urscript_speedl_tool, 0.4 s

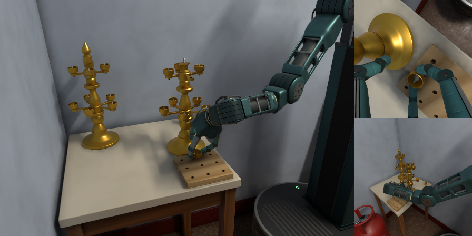R 58 486 829, -24 93 29, 35 36 -86, 60, tips 0 -56 152, 14 8 153, -36 21 153. Base. Camera 1252, -1 41 91, 100 3 0

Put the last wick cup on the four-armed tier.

speedl(in_tool([0.000, 0.000, 0.000, 0.00, 0.00, 0.00]), a=5)
rq_move(184)
set_thumb([0.000, 0.000, 0.000])
set_index([-0.008, -0.003, -0.002])
set_middle([0.013, -0.006, -0.002])
set_base([0.000, 0.000, 0.000])
